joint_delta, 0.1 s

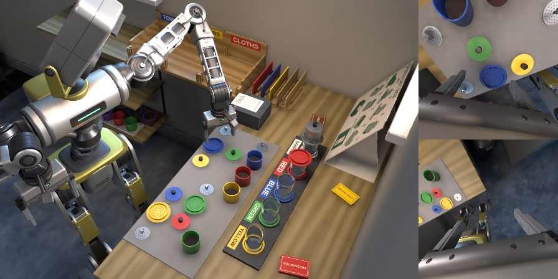R joints 118 64 -83 129 -59 106 -109, 287 -227 348, 0 0 -100, 0 -100 0, 110. L joints 50 107 -83 130 77 -59 3, 226 421 82, 0 0 -100, -41 -91 0, 97. Torso joints 463. Base. Camera 994 -350 1209, -50 47 -73, 69 72 -2

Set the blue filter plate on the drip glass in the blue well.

R500500500499500500500500 L474512461527448547533500 B500500500
